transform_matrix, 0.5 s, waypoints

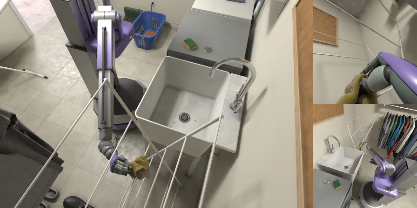R 552 -748 332, 100 -6 -5, 0 -65 76, 0, tips 16 40 122, 21 55 121, 2 50 124, -12 48 119, -28 50 106. Camera 754 -923 1261, -20 51 -84, 93 36 0
matrix: 0.077 0.004 0.997 0.552 0.761 -0.646 -0.056 -0.748 0.644 0.763 -0.053 0.332; gripper: 0.000; thumb: 0.016 0.040 0.122; index: 0.021 0.055 0.121; middle: 0.002 0.050 0.124; ring: -0.012 0.048 0.119; little: -0.028 0.050 0.106

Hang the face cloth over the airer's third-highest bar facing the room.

matrix: 0.296 0.154 0.943 0.510 0.867 -0.458 -0.197 -0.750 0.401 0.876 -0.269 0.263; thumb: 0.021 0.077 0.097; index: 0.019 0.030 0.109; middle: 0.006 0.036 0.116; little: -0.028 0.049 0.107
